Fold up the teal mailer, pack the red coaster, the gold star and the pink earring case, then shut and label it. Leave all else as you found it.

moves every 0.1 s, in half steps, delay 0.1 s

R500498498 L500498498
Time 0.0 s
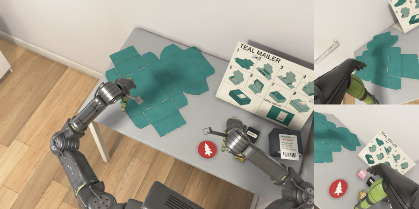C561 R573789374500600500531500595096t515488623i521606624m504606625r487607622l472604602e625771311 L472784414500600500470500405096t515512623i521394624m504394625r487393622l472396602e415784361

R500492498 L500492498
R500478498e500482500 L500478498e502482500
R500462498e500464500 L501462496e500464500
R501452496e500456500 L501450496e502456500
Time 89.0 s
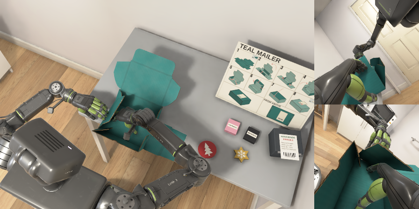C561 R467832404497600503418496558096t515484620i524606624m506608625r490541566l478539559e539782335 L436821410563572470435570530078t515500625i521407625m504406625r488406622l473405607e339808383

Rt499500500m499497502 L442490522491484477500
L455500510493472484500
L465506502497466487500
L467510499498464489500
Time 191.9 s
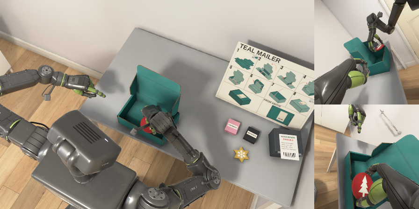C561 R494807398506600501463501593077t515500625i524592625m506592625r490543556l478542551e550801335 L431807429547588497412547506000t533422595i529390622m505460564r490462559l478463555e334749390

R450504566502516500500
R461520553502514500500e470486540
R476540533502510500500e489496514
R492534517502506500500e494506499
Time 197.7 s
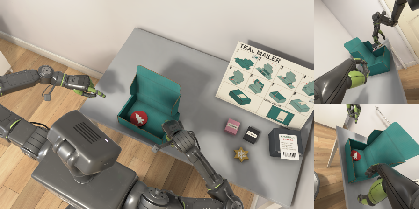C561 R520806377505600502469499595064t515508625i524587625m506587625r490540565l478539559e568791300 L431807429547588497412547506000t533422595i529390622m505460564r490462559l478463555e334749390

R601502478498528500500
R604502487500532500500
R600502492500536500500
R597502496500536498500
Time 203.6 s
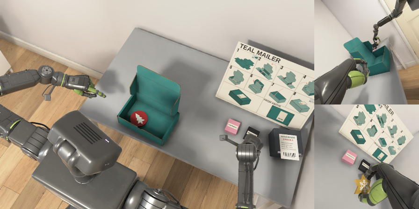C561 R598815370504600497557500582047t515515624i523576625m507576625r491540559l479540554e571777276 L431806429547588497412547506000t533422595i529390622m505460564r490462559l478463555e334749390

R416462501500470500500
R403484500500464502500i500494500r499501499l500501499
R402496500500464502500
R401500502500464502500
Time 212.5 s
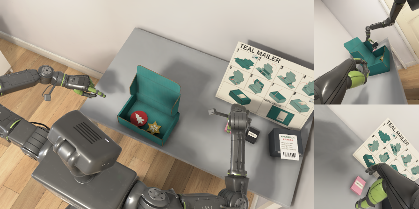C561 R587808401504600497538501592088t515495624i524598626m506599625r490541566l479539559e570786307 L431807429547588497412547506000t533422595i529390622m505460564r490462559l478463555e334749390

R522562511503508497500
R506546501
hold
hold
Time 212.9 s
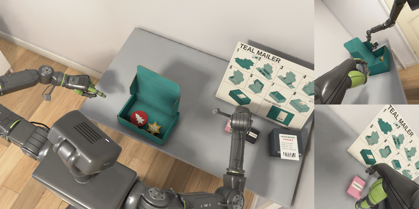C561 R592818404505600498544500590088t515495624i524598626m506599625r490541566l479539559e568789310 L431807429547588497412547506000t533422595i529390622m505460564r490462559l478463555e334749390

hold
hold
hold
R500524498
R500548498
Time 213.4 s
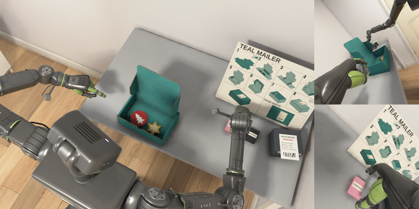C561 R592818404505600498544500590088t515495624i524598626m506599625r490541566l479539559e568790310 L431807429547588497412547506000t533422595i529390622m505460564r490462559l478463555e334749390

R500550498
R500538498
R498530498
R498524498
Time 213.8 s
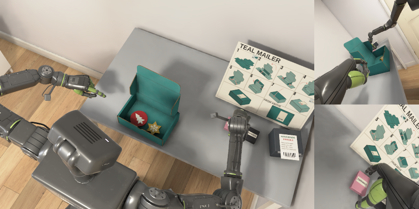C561 R592828404505600498544500590088t515495624i524598626m506599625r490541566l479539559e566793309 L431807429547588497412547506000t533422595i529390622m505460564r490462559l478463555e334749390

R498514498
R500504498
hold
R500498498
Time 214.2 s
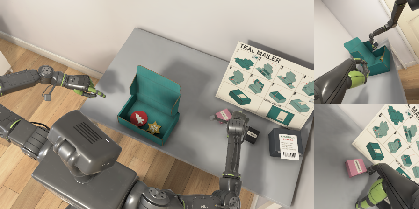C561 R592832404505600498544500590088t515495624i524598626m506599625r490541566l479539559e566794309 L431807429547588497412547506000t533422595i529390622m505460564r490462559l478463555e334749390

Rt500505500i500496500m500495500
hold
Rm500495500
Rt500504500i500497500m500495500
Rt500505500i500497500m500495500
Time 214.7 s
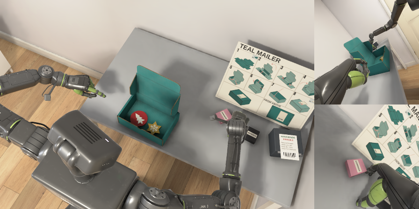C561 R592832404505600498544500590079t515500624i524594626m506594625r490541566l479539559e566794309 L431807429547588497412547506000t533422595i529390622m505460564r490462559l478463555e334749390

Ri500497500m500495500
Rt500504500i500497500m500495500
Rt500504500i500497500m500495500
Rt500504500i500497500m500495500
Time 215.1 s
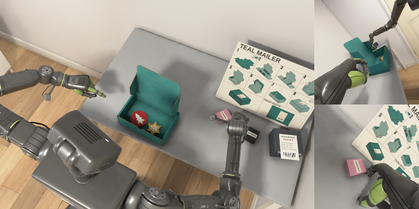C561 R592832404505600498544500590070t515505624i524591626m506588625r490541566l479539559e566794309 L431807429547588497412547506000t533422595i529390622m505460564r490462559l478463555e334749390

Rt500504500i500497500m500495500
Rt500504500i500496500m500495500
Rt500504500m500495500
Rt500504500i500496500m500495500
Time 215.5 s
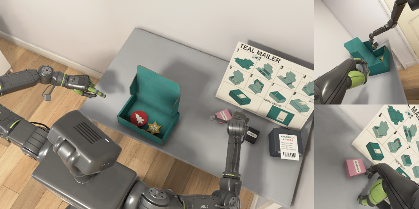C561 R592831404505600498544500590060t515509624i524587626m506582625r490541566l479539559e566794309 L431807429547588497412547506000t533422595i529390622m505460564r490462559l478463555e334749390

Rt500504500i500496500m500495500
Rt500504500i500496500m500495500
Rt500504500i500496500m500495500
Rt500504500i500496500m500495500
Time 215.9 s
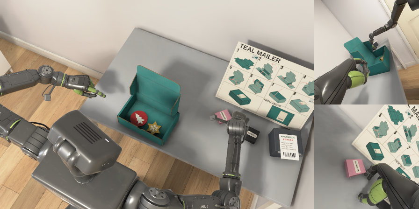C561 R592831404505600498544500590050t515514624i523582626m506575625r490541566l479539559e566794309 L431807429547588497412547506000t533422595i529390622m505460564r490462559l478463555e334749390

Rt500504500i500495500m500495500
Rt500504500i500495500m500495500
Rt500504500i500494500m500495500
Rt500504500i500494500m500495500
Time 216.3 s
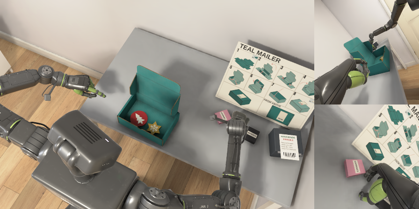C561 R592831404505600498544500590040t515519624i523577626m506569625r490541566l479539559e566794309 L431807429547588497412547506000t533422595i529390622m505460564r490462559l478463555e334749390

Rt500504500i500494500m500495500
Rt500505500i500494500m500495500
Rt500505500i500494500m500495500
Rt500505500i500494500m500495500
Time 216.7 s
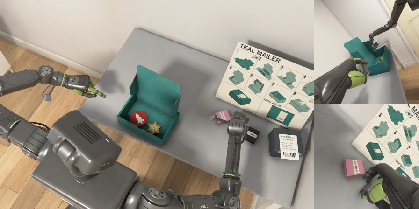C561 R592831404505600498544500590028t515523625i523569626m506563625r490541566l479539559e566794309 L431807429547588497412547506000t533422595i529390622m505460564r490462559l478463555e334749390

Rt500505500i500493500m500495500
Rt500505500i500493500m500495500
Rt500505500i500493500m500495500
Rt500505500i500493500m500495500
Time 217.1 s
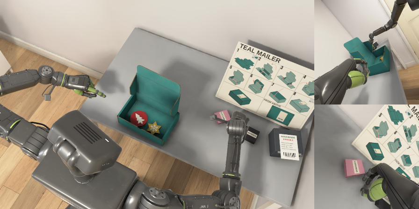C561 R592832404505600498544500590015t515529625i524561626m506557626r490541566l479539559e566794309 L431807429547588497412547506000t533422595i529390622m505460564r490462559l478463555e334749390

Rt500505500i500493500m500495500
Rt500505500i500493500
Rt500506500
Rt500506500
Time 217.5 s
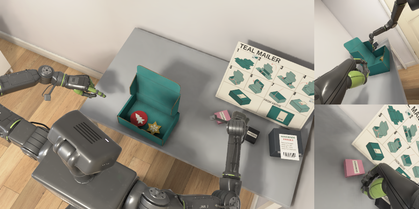C561 R592832404505600498544500590002t515535625i524553626m506551626r490541566l479539559e566794309 L431807429547588497412547506000t533422595i529390622m505460564r490462559l478463555e334749390

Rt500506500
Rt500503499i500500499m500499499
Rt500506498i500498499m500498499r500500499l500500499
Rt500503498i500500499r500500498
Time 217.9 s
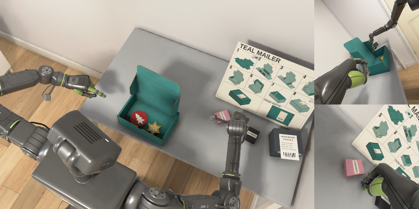C561 R592832404505600498544500590000t515540625i523549625m506550626r490541566l479539559e566794309 L431807429547588497412547506000t533422595i529390622m505460564r490462559l478463555e334749390

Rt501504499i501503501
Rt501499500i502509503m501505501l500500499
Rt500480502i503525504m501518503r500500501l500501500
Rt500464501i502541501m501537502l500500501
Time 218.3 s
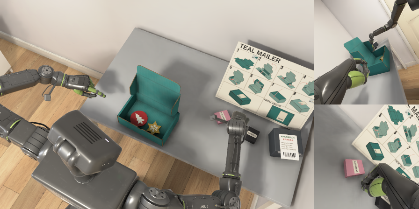C561 R592831404505600498544500590000t515540625i524550626m506550625r490541564l479539558e566794309 L431807429547588497412547506000t533422595i529390622m505460564r490462559l478463555e334749390

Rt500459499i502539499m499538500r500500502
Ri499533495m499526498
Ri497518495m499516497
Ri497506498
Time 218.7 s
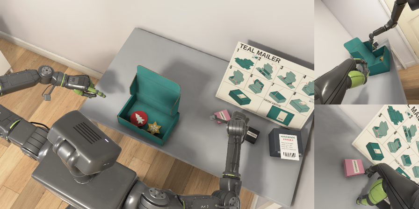C561 R592831404505600498544500590077t515500625i526593627m506590627r490541566l479539559e566794309 L431807429547588497412547506000t533422595i529390622m505460564r490462559l478463555e334749390

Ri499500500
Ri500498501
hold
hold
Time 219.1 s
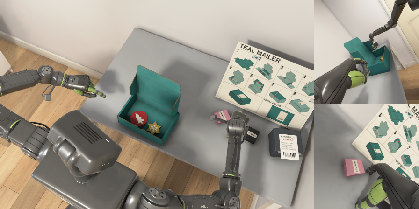C561 R592831404505600498544500590089t515495624i524599625m506598625r490541566l479539559e566794309 L431807429547588497412547506000t533422595i529390622m505460564r490462559l478463555e334749390

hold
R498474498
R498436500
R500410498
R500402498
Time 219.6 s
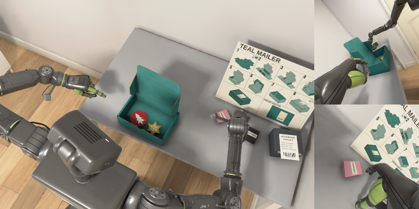C561 R592825404505600498544500590089t515495624i524598625m506598625r490541566l479539559e567793309 L431807429547588497412547506000t533422595i529390622m505460564r490462559l478463555e334749390

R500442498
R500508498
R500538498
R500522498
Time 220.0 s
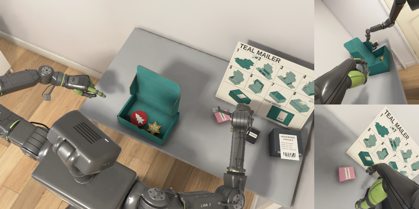C561 R592815404505600498544500590089t515495624i524598625m506598625r490541566l479539559e568789311 L431807429547588497412547506000t533422595i529390622m505460564r490462559l478463555e334749390

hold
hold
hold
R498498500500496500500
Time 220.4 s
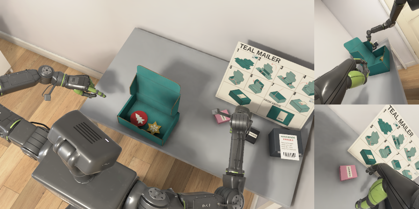C561 R592818404505600498544500590089t515495624i524598625m506598625r490541566l479539559e568790310 L431807429547588497412547506000t533422595i529390622m505460564r490462559l478463555e334749390

R492500506500484500500
R486502515500474500500
R484502517500468500500
R484502517500466500500
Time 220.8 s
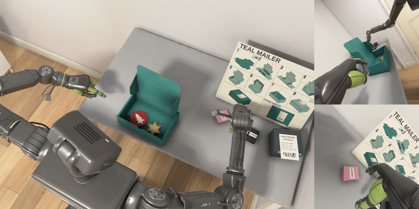C561 R590818406505600498531500595089t515495624i524598625m506598625r490541566l479539559e568790311 L431807429547588497412547506000t533422595i529390622m505460564r490462559l478463555e334749390

R483502519500466500500
R483500519502468502500
R484500517502468502500
R484502517500466500500
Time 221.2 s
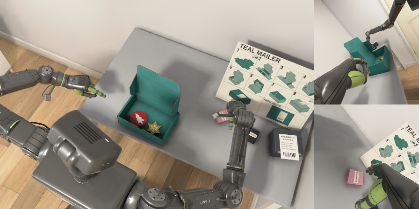C561 R587819411505600500506500600089t515495624i524598625m506598625r490541566l479539559e567789315 L431807429547588497412547506000t533422595i529390622m505460564r490462559l478463555e334749390

R484502517500466500500
R483504519500468500500
R483510519502468500500
R484520515502470500500
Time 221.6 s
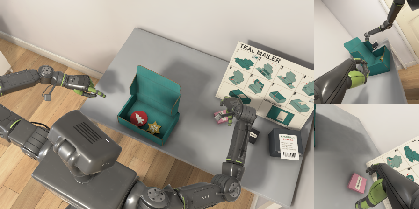C561 R583820415505600501480500598089t515495624i524598625m506598625r490541566l479539559e566788321 L431807429547588497412547506000t533422595i529390622m505460564r490462559l478463555e334749390

R492532506500482500500
R498542502
R500540498
R500532498
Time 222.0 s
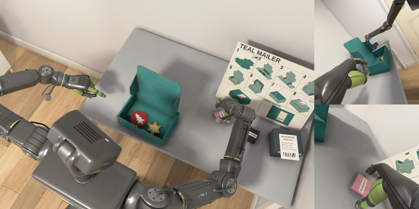C561 R582828417505600501469500595089t515495624i524598625m506598625r490541566l479539559e564790325 L431807429547588497412547506000t533422595i529390622m505460564r490462559l478463555e334749390

R498516498
R498504498
hold
hold
hold
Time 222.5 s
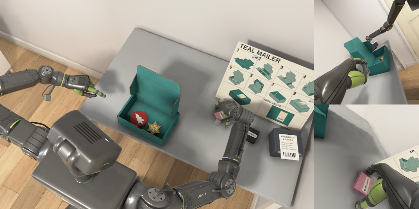C561 R582832417505600501469500595089t515495624i524598625m506598625r490541566l479539559e563791325 L431807429547588497412547506000t533422595i529390622m505460564r490462559l478463555e334749390

hold
Rt500506500i500494500m500494500
hold
Rt500506500i500494500m500494500
Rt500506500i500494500m500495500
Rt500506500i500494500m500495500
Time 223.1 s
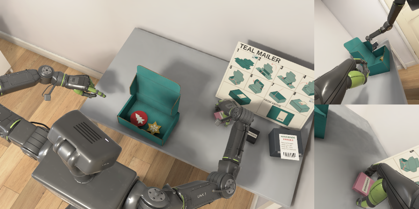C561 R582832417505600501469500595076t515501624i523592625m506592625r490541566l479539559e563791325 L431807429547588497412547506000t533422595i529390622m505460564r490462559l478463555e334749390

Rt500506500i500494500m500495500
Rt500505500i500494500m500495500
Rt500505500i500494500m500495500
R500498498t500505500i500494500m500495500
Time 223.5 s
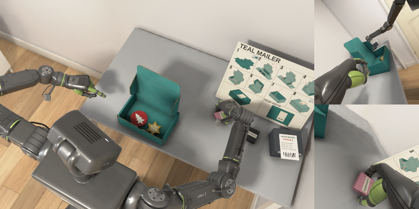C561 R582832417505600501469500595062t515508624i523584625m506586625r490541566l479539559e563791325 L431807429547588497412547506000t533422595i529390622m505460564r490462559l478463555e334749390

Rt500505500i500495500m500495500
Rt500504500i500495500m500495500
Rt500499500i501500500m500495500
Rt500499500m500495500
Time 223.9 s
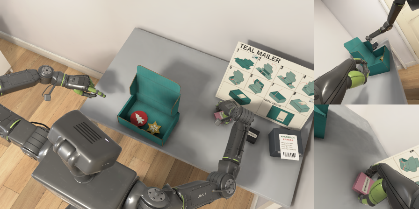C561 R582832417505600501469500595053t515512624i524579625m506580625r490541566l479539559e563791325 L431807429547588497412547506000t533422595i529390622m505460564r490462559l478463555e334749390

Rt500502500i500499500m501500500
Rt500509500i499496500m500499500r500500499l500500499
Rt500514499i499494500m500498499r500500497l501500497
Rm500495499
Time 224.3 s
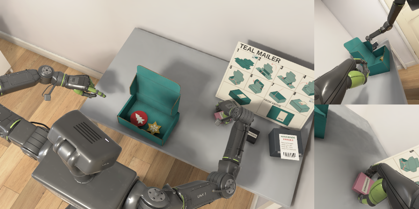C561 R582832417505600502469500595052t515512624i524579625m506579625r490541566l478539559e563791325 L431807429547588497412547506000t533422595i529390622m505460564r490462559l478463555e334749390

Rt501512499i500493500m500494499r500500497
Ri500493499m500493499r500500497l501501498
Rl501501498
Ri499493499r500500497l500500498
R500490498t501512499m500495499r500500497l500500498
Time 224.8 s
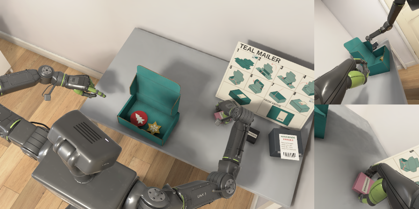C561 R582832417505600502469500595050t515513624i524578625m506578625r490541561l480540555e563791325 L431807429547588497412547506000t533422595i529390622m505460564r490462559l478463555e334749390

R500478498
R500456498r500501497l500501498
R500430498
R495410493e518464500
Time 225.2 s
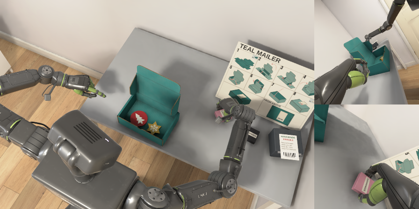C561 R582825417505600502469500595050t515513625i524578625m506578625r491541558l479540552e564790325 L431807429547588497412547506000t533422595i529390622m505460564r490462559l478463555e334749390

R489402487r499501499l500501499e522462495
R472418471
R448446449500502500500
R433474433500504500500r500501499
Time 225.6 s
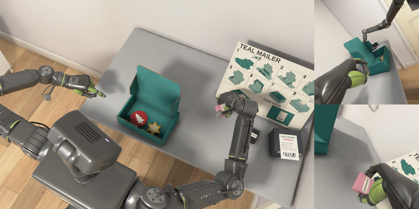C561 R577807413505600502470500595050t515513625i524578625m506578625r490542557l478541551e568783322 L431807429547588497412547506000t533422595i529390622m505460564r490462559l478463555e334749390

R426492428500506502500
R424500427
R424502427500504502500
R424502427498504502500
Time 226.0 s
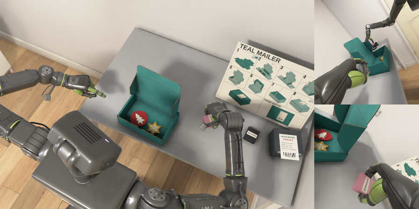C561 R561805397506600502473500596050t515513625i524578625m506578625r490543556l478541551e570786307 L431806429547588497412547506000t533422595i529390622m505460564r490462559l478463555e334749390

R424502427498504502500
R424502427500504502500
R424502427500506502500
R418502438500502502500
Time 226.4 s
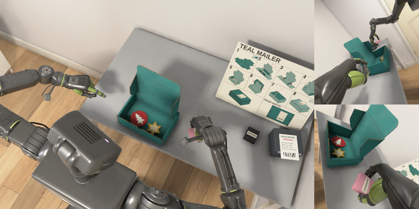C561 R544805382505600501476500597050t515513625i524578625m506578625r490543556l478541551e571786293 L431807429547588497412547506000t533422595i529390622m505460564r490462559l478463555e334749390

R411500459500494502500
R405500486500488500500
R403500513500484500500
R406500534498482500500
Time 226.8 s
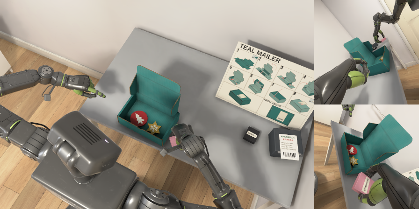C561 R524806375505600502471499596050t515513625i524578625m506578625r490543556l478541551e570788293 L431806429547588497412547506000t533422595i529390622m505460564r490462559l478463555e334749390

R409500547498484502500
R415500556500490502500
R424502565
R430502572
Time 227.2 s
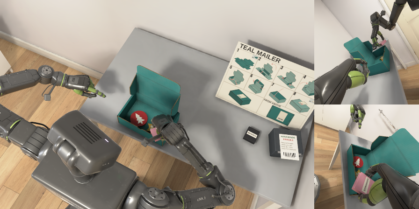C561 R504807387505600501462501593050t515513625i524578625m506578625r490543556l478541551e562796318 L431807429547588497412547506000t533422595i529390622m505460564r490462559l478463555e334749390

R434502575502502500500
R437498576502508500500
R444494575502514500500
R456504566502516500500
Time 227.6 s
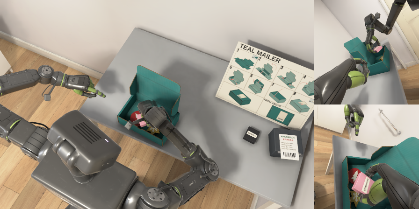C561 R490807404505600501466501594050t515513625i524578625m506578625r490543556l478541551e550798339 L431807429547588497412547506000t533422595i529390622m505460564r490462559l478463555e334749390

R468526548502512500500
R484532527502508500500
R494518509
hold
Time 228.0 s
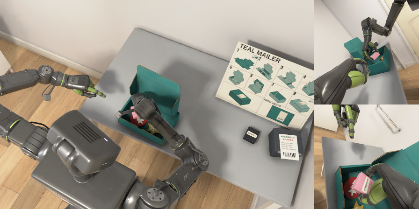C561 R483812414505600501474501596050t515513625i524578625m506578625r490543556l478541551e541799347 L431807429547588497412547506000t533422595i529390622m505460564r490462559l478463555e334749390

hold
hold
R503530497
R503562497
R503566497
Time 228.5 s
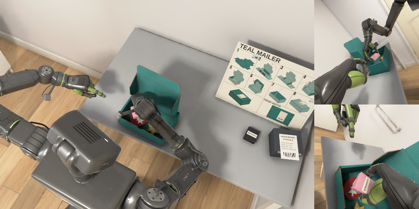C561 R483815414505600501474500596050t515513625i524578625m506578625r490543556l478541551e541800346 L431807429547588497412547506000t533422595i529390622m505460564r490462559l478463555e334749390

R500552498
R500540498
R500530498
R500516498
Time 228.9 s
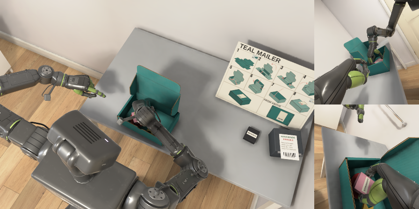C561 R483827414505600501474500596050t515513625i524578625m506578625r490543556l478541551e540806341 L431807429547588497412547506000t533422595i529390622m505460564r490462559l478463555e334749390

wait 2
Rt501506500i500497500m499497500
Rt500499500i500499500m500499500
Rt500498500i500502500m500502500
Rt500496500i500504500m500504500
Rt500495500i500507500m500507500r500499502l500499502
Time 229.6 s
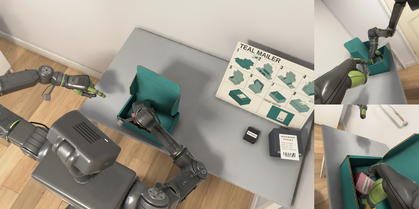C561 R483829414505600501474500596054t515511625i524579625m506580625r490543556l478541551e540806340 L431807429547588497412547506000t533422595i529390622m505460564r490462559l478463555e334749390

Rt500496500i500508500r500497503l501497503
Rt500499500i500507500m500503500r500498506l500498505
Rr500499504l500499503
Rl500500502
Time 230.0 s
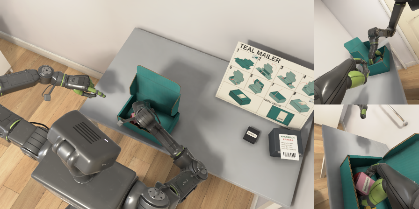C561 R483829414505600501474500596064t515507625i524587625m506586625r490540561l478539555e540806340 L431807429547588497412547506000t533422595i529390622m505460564r490462559l478463555e334749390

Rt500501500r500500502l501500502
Ri500499500r500500502
Ri500498500r500500502
Ri500497500r500500502l500500502
R500486498r500500502
R503464497i500497500r500500502
